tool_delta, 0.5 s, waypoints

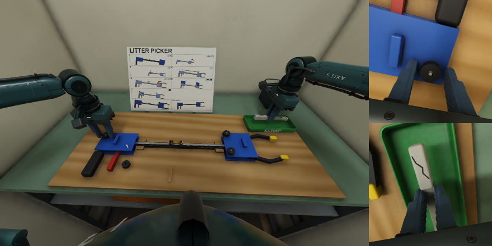R 363 376 443, -4 100 1, 1 -1 100, 13. L -299 383 348, 0 100 0, -100 0 3, 37. Base. Head 2 43. Camera 441, 0 68 73, 100 0 0

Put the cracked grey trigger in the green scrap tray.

R499500533501500501488 L544455467500500382512 B500500500
